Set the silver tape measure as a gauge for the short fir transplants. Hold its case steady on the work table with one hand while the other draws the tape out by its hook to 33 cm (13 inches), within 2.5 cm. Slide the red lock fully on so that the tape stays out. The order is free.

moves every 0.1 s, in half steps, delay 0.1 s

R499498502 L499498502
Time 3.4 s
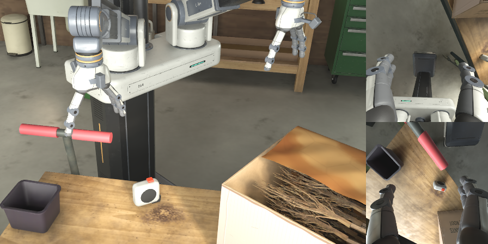C531 R446633475500600500571499570126t500425646i512574647m488574647e445581499 L567612526500600501429501430126t500575645i512426647m488426647e559561547

hold
hold
R501496503
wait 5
Rt500501500i500499500m500499500 Lt500499500i500501500m500501500
R501498503t500509500i500491500m500491500 L497500501497502501500t500491500i500509500m500509500
R504498502t500512500i500488500m500488500 L493504497494506499500t500488500i500512500m500512500
R508496501500502500500t500511500i500489500m500489500 L485510489489512500500t500489500i500511500m500511500
R513496499500504500500t500508499i500491499m500491499 L477518483484518502500t500491500i500511500m500511500
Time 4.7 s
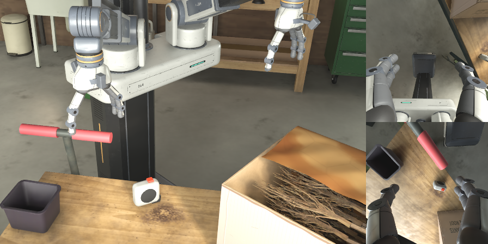C531 R446633475500600500571499570112t500435646i512564647m488564647e445581499 L567613526500600498427499432113t500566646i512436647m488436647e558562548

R519498497500506500500t500506500i500496500m500496500 L468526474477524503500t500493500i500511500m500511500
R523498497500506500500t500501500i500501500m500501500 L459530469471530502500t500494500i500511500m500511500
R526498496500506500500t500502502i500495501m500495501 L453534463467534500500t500494500i500511500m500511500
R528498497498508499500t500499500i500498500m500498500 L449538462464536501500t500494500i500511497m500511497
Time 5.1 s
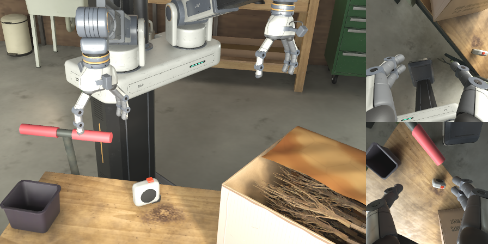C531 R450633474500600500574499567102t500440646i512559647m488559647e448581498 L559619519497598481416487448092t500557646i512448647m488448647e554567552

R528498495498508499500t500504500i500496500m500496500 L446538458462538502500t500493499i500511493m500511493
R528498495500508500500t500515500i500490500m500490500 L444536459462540502500t500492499i500512487m500512487
R528500495500508500500t500503500i500498500m500498500 L444536459462540502500t500491497i500510486m500510486
R530500496500508500500t500497499i500503499m500503499 L446536460462540502500t500491494i500504493m500504493
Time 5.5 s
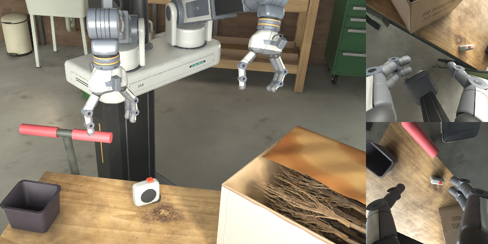C531 R456634473500600500578500563087t500448647i512552647m488552647e453581497 L547627509487590459405476479068t500548645i512464638m488464638e548578557

R530500496500508500500 L445536462460540502500t500491491i500503495m500503495
R530500496500508500500 L443536461460542502500t500492490
R528502495500508500500i500502500m500502500 L442538463459542503500t500496494
R528502495500506500500 L443538461459542503500t500497496
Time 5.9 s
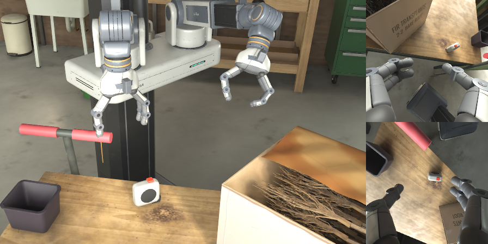C531 R463634472500600500581500558097t500442646i512556646m488556646e458581495 L535635500470576442405473515051t500537635i512468631m488468631e545592559

R528504495500506500500 L442536463460542502500t500497496
R528504497498508499500 L442536463460542502500t500497499i500501500m500501500
R526504496498508499500 L440538462459544503500t500497501i500503499m500503499
R528506497500508500500 L442538463459544503500t500500498i500499500m500499500
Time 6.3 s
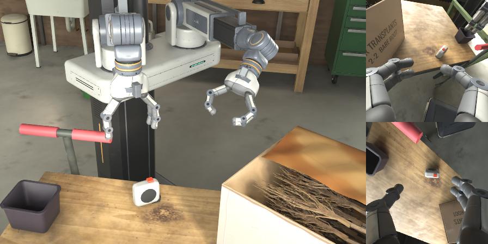C531 R469636470500600500584500554098t500442646i512557647m488557647e463582494 L522643491449557435415481549048t500534632i512469630m488469630e545608556

R527508494500508500500 L441538465458544501500
R526510496500508500500 L442538467460542502500t500500497i500498501m500498501
R521512498500506500500 L445536471462540502500t500500499
R516514498500506500500 L450532475464536501500
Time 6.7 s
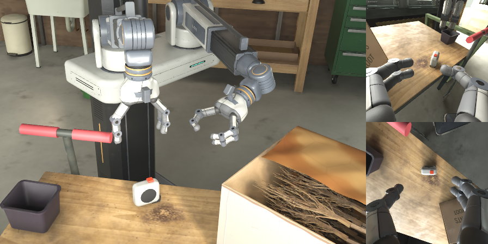C531 R474638469500600500587500549098t500442645i512557647m488557647e468584492 L509651484428537441435498576048t500533630i512468630m488468630e546625546

R512512499498506499500 L456528480469532501500
R508510501 L463524485475526502500
R505510502500502500500 L471520491480522500500
R504508502500502500500 L476516494485518500500
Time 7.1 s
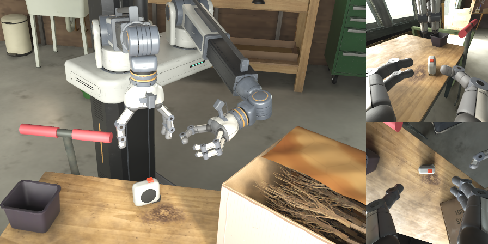C531 R477642468500600500589500546098t500442645i512557647m488557647e471587492 L500658480415524452455516588048t500533629i512468631m488468631e545639533

R501504503500502500500 L484508497489512500500
R498500504500502500500 L491504500493506501500
R498498504 L497500503
hold
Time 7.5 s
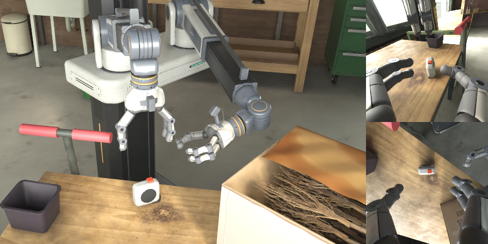C531 R477643468500600500589500545098t500442645i512557647m488557647e471588492 L497659479413520456460520589048t500533629i512468631m488468631e544642531

L499498502
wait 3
R500496504 L500494504
R500494504
R500494504 L500494504
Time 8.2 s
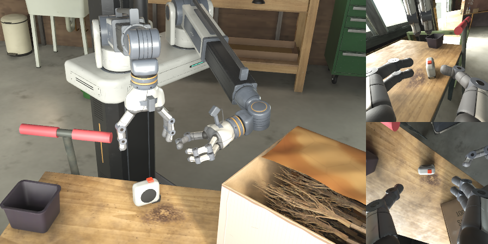C531 R477643469500600500589500545098t500442645i512557647m488557647e471588492 L497659479413521456460520589048t500533629i512468631m488468631e544642531

hold
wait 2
R499500502 L501500503
R499510502e500514500 L501512503e501514498
R500528504e500530500 L499528502e499532497
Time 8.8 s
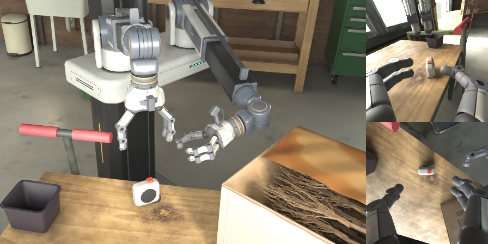C531 R477643469500600500589500545098t500442645i512557647m488557647e471588492 L497659479413521456460520589048t500533629i512468631m488468631e544642531

R500542504e501544503 L499542502e501542498
R501548503e500550500 L499548502e501548498
R499548502e500550500 L501548503e501550498
R499542502e500544500 L501540503e501544498
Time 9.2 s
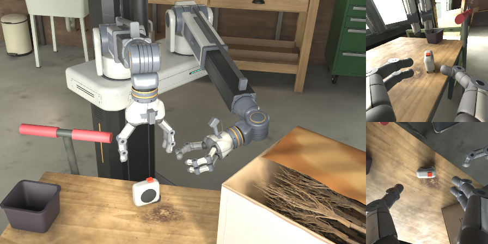C531 R477654469500600500589500545098t500442645i512557647m488557647e471599492 L497670479413521456460520589048t500533629i512468631m488468631e544653531

R499540502e500544500 L501540503e501542498
R501542503e500546500 L499544502e501546498
R501538503e500542500 L499540502e501542498
R499528502e500532500 L498528504e500532500
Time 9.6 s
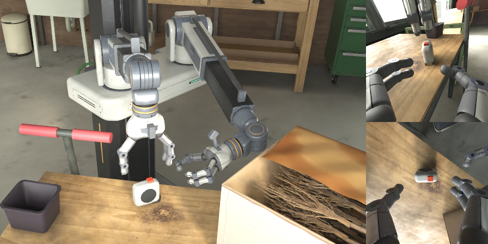C531 R477662469500600500589500545098t500442645i512557647m488557647e471606492 L497679479413521456460520589048t500533629i512468631m488468631e545660531

hold
hold
hold
R500500504
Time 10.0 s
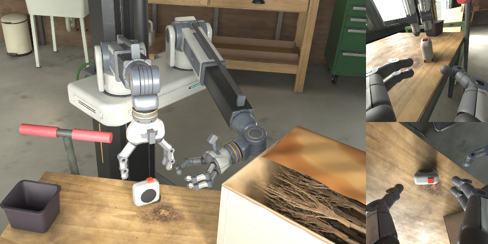C531 R477664469500600500589500545098t500442645i512557647m488557647e471610492 L497681479413521456460520589048t500533629i512468631m488468631e544664531

hold
R501500503t500506500i500496500m500496500 Lt500496500i500504500m500504500
R499512502i500495500m500495500 L496500500t500489500i500512500m500512500
R497528501i500495500m500495500 L493504497t500489500i500512500m500512500
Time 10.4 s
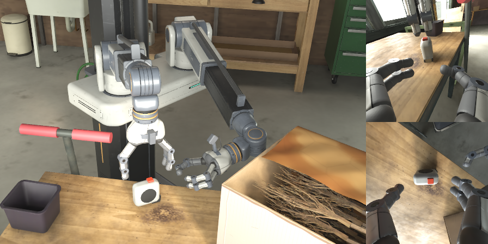C531 R477665469500600500589500545094t500445646i512556647m488556647e471610492 L497681479413521456460520589045t500532630i512469631m488469631e544664531

R497540501i500495500m500495500 L485506493t500498500i500500499m500500499
R497542501i500495500m500495500 L480510491t500496498i500501498m500501498
R499534502t500501500i500495500m500495500 L476512489t500499500i500504500m500504500
R499522502t500502500i500495500m500495500 L476512489i500504500m500504500
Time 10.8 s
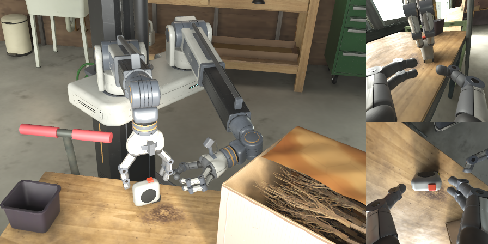C531 R476674468500600500589500545084t500448645i512549646m488549646e470618492 L493684477413520456460520589029t500523629i512477630m488477630e541667529

R499510502t500503500i500495500m500495500 L478510490t500497501i500504501m500504501
Rt500504500i500495500m500495500 L479510493t500499500i500501500m500501500
Rt500504500i500495500m500495500 L483506494t500495498i500504499m500504499
R501496503t500504500i500495500m500495500 L488504497t500501500i500501500m500501500
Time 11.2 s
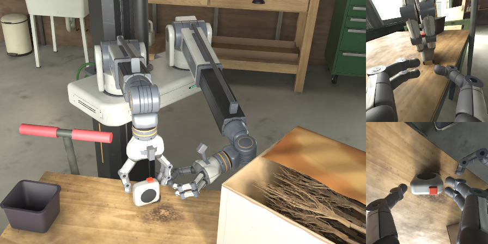C531 R476676468500600500589500545076t500451645i512544646m488544646e470620492 L489686475413521456460520589024t500521630i512480630m488480630e538668527

Rt500504500i500495500m500495500 Lt500497498i500504499m500504499
Rt500504500i500495500m500495500 L499498502t500500501i500500501m500500501
Rt500504500i500495500m500495500 Lt500498499i500502499m500502499
Rt500501500i500499500m500499500 Lt500500501i500499501m500499501
Rt500508500i500495500m500495500 Li500505502
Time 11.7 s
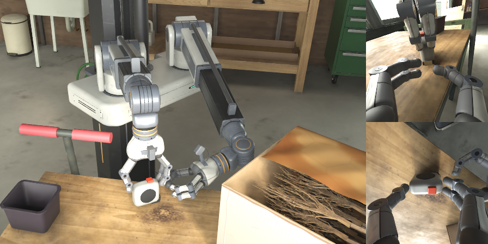C531 R476676468500600500589500545068t500455645i512539647m488539647e470619492 L488687475413521456460520589019t500519628i512483630m488483630e537669526

Rt500515499i500490499m500490499 Li500501503
Rt500520497i500486498m500486498 Li500500502
Rt500518497 Li500497503
Rt500519497i500484498m500484498 Li500497503
Li500497503
Li500497503
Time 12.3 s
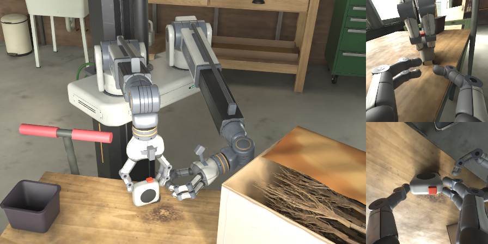C531 R476676468500600500589500545065t500457645i512539647m488539647e470619492 L488687475413521456460520589020t500519629i512482635m488482631e537669526

Li500497503
Li500497503
Li500497503
Li500497503
Li500497503
Li500497502
L497498501i500496502
L486500496i500496502
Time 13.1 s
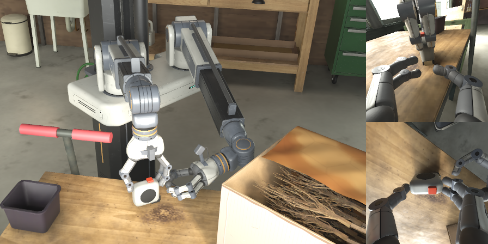C531 R476676468500600500589500545065t500457645i512539647m488538647e470619492 L488687475413521456460520589024t500519629i512475641m488482631e537669526

L475502493
L469502491i500497502
L471502491i500497502
L479500493i500497502
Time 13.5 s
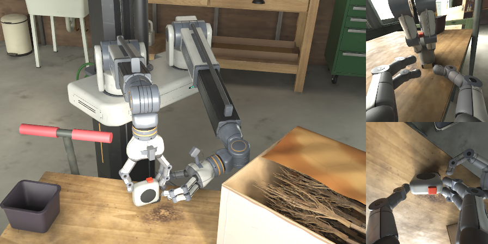C531 R476676468500600500589500545065t500457645i512539647m488538647e470619492 L484688473413521456460520589026t500519629i512471643m488482631e533670525

L486498496i500497502
Li500497502
hold
hold
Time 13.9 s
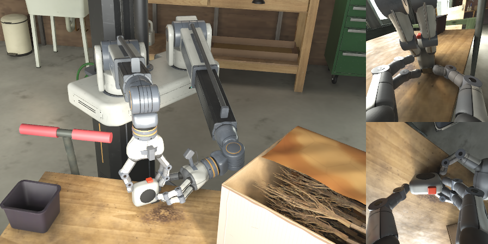C531 R476676468500600500589500545065t500456645i512538647m488538647e470619492 L481688472413521456460520589028t500519629i512467646m488482631e531670523

L497496501t500498501i500495493m500505500
hold
L498496499i500496493m500505500
Li500501494m500505500
L497496501t500505500i500503493m500500499
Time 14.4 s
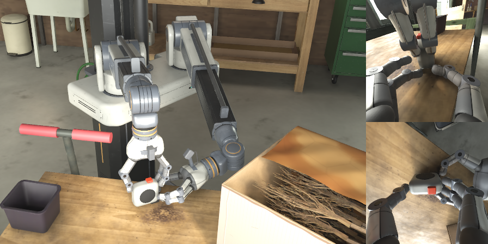C531 R476676468500600500589500545065t500456645i512538647m488537647e470619492 L481688471413520456460520589026t500517629i512463640m488486631e531670523

Li500504493m500500499
Lt500504500i500504494
Lt500503501i500505497
Li500505498
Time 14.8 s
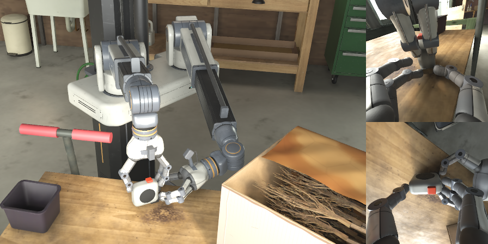C531 R476676468500600500589500545065t500456645i512537647m488537647e470619492 L481688471413521456460520589027t500521628i512467632m488486630e531670523

hold
Li500505500
Lt500502501i500505500
Li500505500
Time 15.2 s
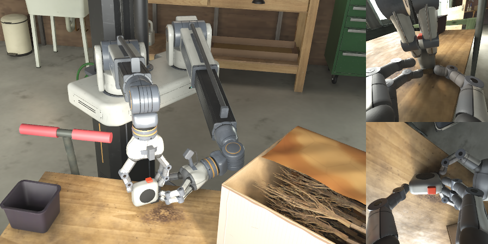C531 R476676468500600500589500545065t500456645i512537647m488537647e470619492 L481688471413521456460520589025t500521628i512473631m488486630e531670523

Li500505500
Lt500500501i500501500m500501500
Lt500498500i500502499m500503499
hold
Lt500497500i500503499m500503499
hold
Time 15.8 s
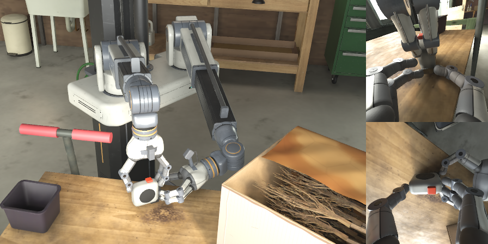C531 R476676468500600500589500545065t500456645i512537647m488537647e470619492 L481688471413520456460520589022t500521628i512475631m488487630e531670523

Lt500498500i500503499
Lt500497500i500504499m500503499
L506498507t500497499m500504498
L515498511t500496499i500505499m500505498
L531498518t500496498i500506498m500506497
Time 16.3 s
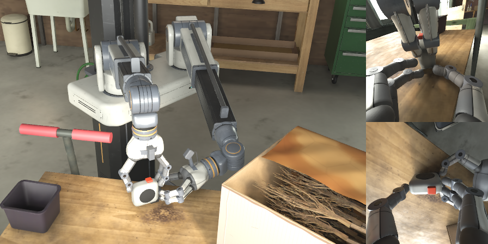C531 R476676469500600500589500545065t500456645i512538647m488537647e470619492 L482688472413520456460520589020t500519629i512476631m488487631e532670524

L548498526t500495498
L567498537t500494497i500505498m500508496
L579498544t500495498i500502500m500507497
L593498551t500497498i500500501
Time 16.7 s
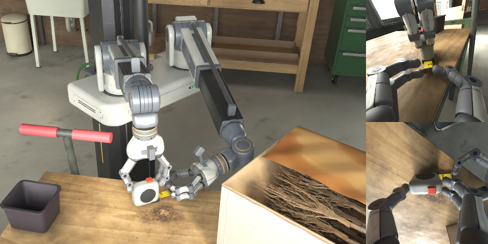C531 R476676469500600500589500545065t500456645i512538647m488537647e470619492 L490688476413520456460520589017t500518629i512481629m488487631e539670528

L602498552i500499501
L603498553
L603496555501502498500t500496499i500501500m500508497
L603496555
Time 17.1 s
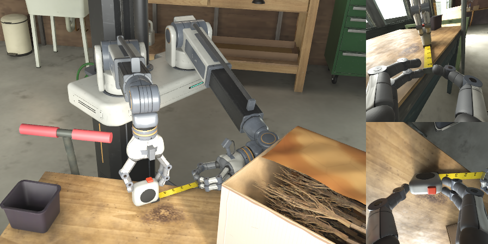C531 R476676469500600500589500545065t500456645i512538647m488538647e470619492 L511688486413520456459520589017t500518629i512482629m488487631e556670537

L603496555
L603498555
L602498552
L596498550
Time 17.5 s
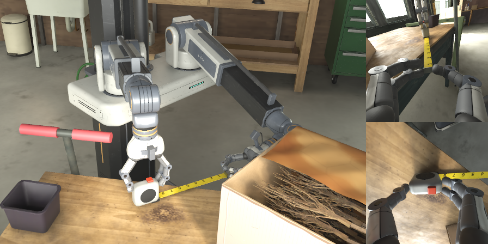C531 R476676469500600500589500545065t500456645i512538647m488538647e470619492 L532688497413521456460520589016t500518630i512483629m488487632e574670546

L587496546
L571496538
L554496531
L537498521
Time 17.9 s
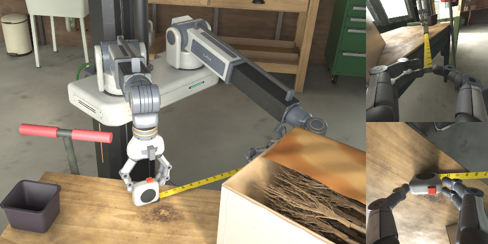C531 R476676469500600500589500545065t500456645i512538647m488538647e470619492 L551688506413521456460520589016t500518630i512483629m488487632e589670553

L524498515
L510498507
hold
hold
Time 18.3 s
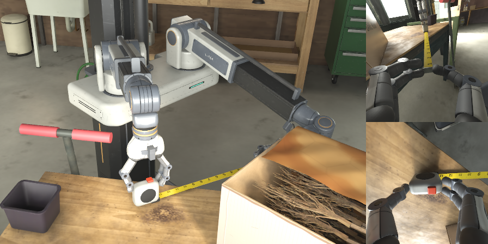C531 R476676469500600500589500545065t500456645i512538647m488538647e470619492 L556688509413521456460520590016t500518630i512483629m488487632e594670556

hold
R500492500492502514500t500510499i500493499m500493499
R502486501485502528500t500501500i500499500m500499500
R505482502481500537500t500499500i500501500m500501500
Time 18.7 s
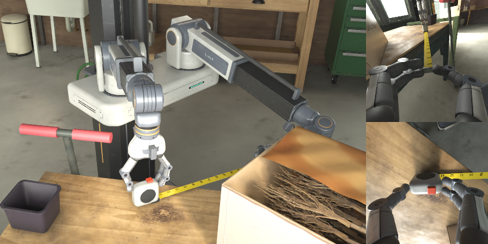C531 R476676468494600497589507545066t500456645i512538647m488538647e472619493 L556688509413521456460520590016t500518630i512483629m488487632e594670556

R505484502482500536500t500498500i500502500m500502500
R504490502488500523500m500501500 Lt500494497i500501500m500509496
Rt500500499
Rt500501500
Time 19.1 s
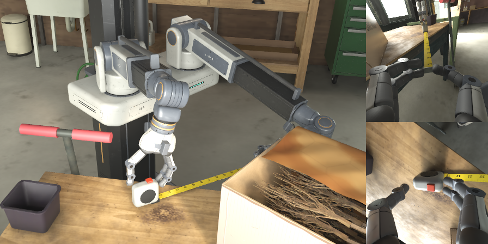C531 R477673468474596487585529543070t500454645i512541647m488541647e483619499 L556688509412521456460520590016t500518630i512483629m488488632e594670555

hold
hold
hold
Ri500499500
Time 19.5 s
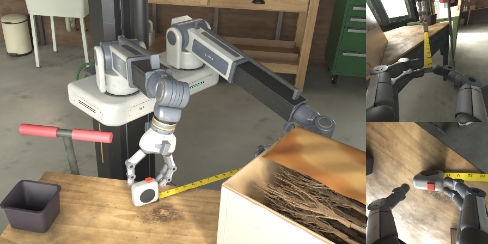C531 R477673468474596487585529543069t500455645i512541647m488541647e483620499 L556688509413521456460520590015t500518630i512484629m488488633e594670555

R499498502
Rm500499500
hold
hold
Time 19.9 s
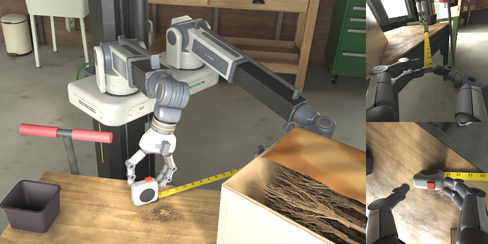C531 R477674468474596487585529543069t500455645i512541647m488541647e483620499 L556688509413521456460520590015t500518630i512484629m488488633e594670556

Rt500517500
Rt500514502
Rt500521497
Rt500521496
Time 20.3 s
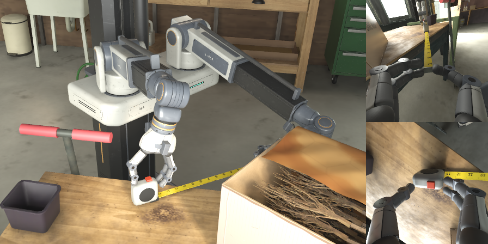C531 R477674468474596487585529543056t500468646i512541647m488541647e483620499 L556688509412521456460520590015t500518630i512484629m488488633e594670555

Rt500521495
Rt500517496
Rt500515496
Rt500514496
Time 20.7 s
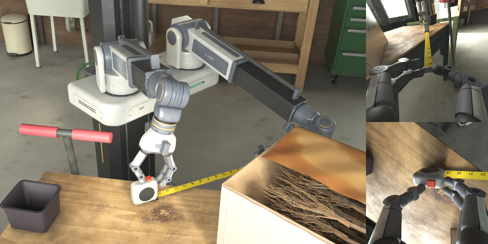C531 R477673468474596487585529543034t500490641i512541647m488541647e483620499 L556688509412521456460520590015t500518630i512484629m488488633e594670555

Rt500513497
Rt500511498i500497500
Rt500511498
Rt500512497i500494500m499497500
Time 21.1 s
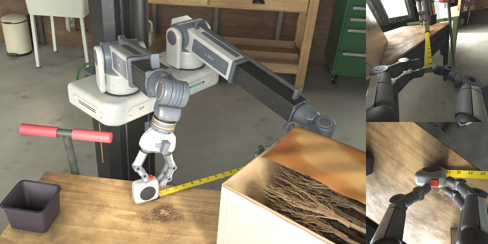C531 R477673468474596487585529543027t500500640i512545647m488543647e483619499 L556688509412521456460520590015t500518630i512484629m488488633e594670555

Rt500512496m499497500
hold
hold
Lm500510494
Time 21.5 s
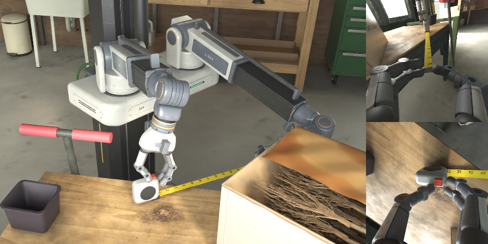C531 R477673468474596487585529543020t500507639i512546647m488543647e483619499 L556688509412521456460520590015t500518630i512484629m488488633e594670555

hold
Rt500497500
Rt500503493
hold
Rt500505493i500494500m500499500
Rt500502496
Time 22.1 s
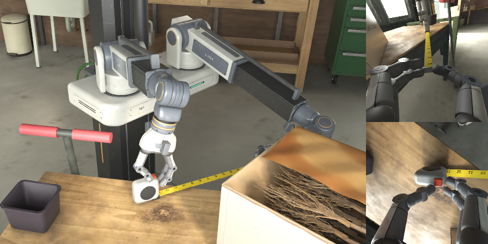C531 R477673468475596487586528543018t500508635i512545647m488541647e483619499 L556688509412521456460520590015t500518630i512484629m488488633e594670555

Rt500500498i500495500m500499500
R497500501t500498499
hold
Lt500495497
Rt500502496
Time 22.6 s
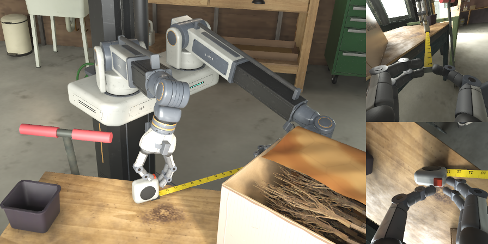C531 R477673468475596487586528543019t500507632i512545647m488541647e483619499 L556688509412521456460520590015t500518630i512484629m488488633e594670555

Rt500503495i500496500
Rt500502494m500499500
Rt500500496i500495500 Lt500494497i500501500
Rt500500499i500496500
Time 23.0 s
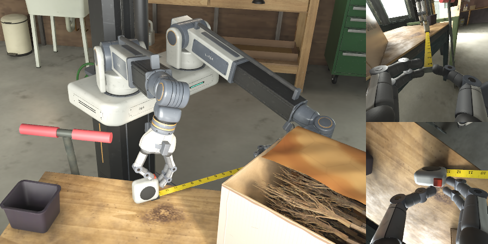C531 R477674468475596487586528543018t500508629i512545646m488541647e483620499 L556688509412521456460520590015t500518630i512484629m488488633e594670555

R499498502t500501501i500498500 L503496503t500498499m500504498
R501498503t500500502i500501500m500501500 Lt500501500i500499500m500499500
Rt500499502i500502500m500502500 L503498503t500502500i500497500m500498500
R503498503t500497501i500504500m500504500 L501498503t500509501i500490501m500485500
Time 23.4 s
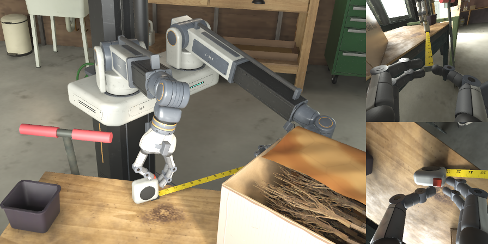C531 R477674468475596487586529543018t500508630i512545646m488541647e483620499 L557688509413521456460520590014t500517630i512484629m488489632e595670556

R503490503t500494502i500505500m500505500 L506496505t500510501i500489501m500485499
R500482504t500474511i500512500m500513500 L511496509497500501500i500493501
R498466504t500459513i500513500m500514499 L522492514496500505500t500504500
R501452503t500463512i500508500m500509500 L531490518497500507500t500501499m500498499
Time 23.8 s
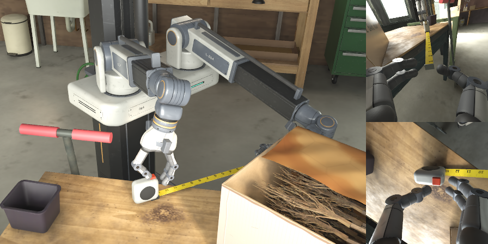C531 R477672468474596487585529543041t500494636i512554647m488549647e484619499 L559688510412520456460521589035t500527631i512475630m488475631e596670556

R501440503t500469506i500501500m500501500 L537482519497500507500
R501436503t500482502i500496500m500496500 L535478520497500507500
R501444503t500489501i500494500m500494500 L528476517497500507500
R501460503i500493500m500493500 L518482513498500505500
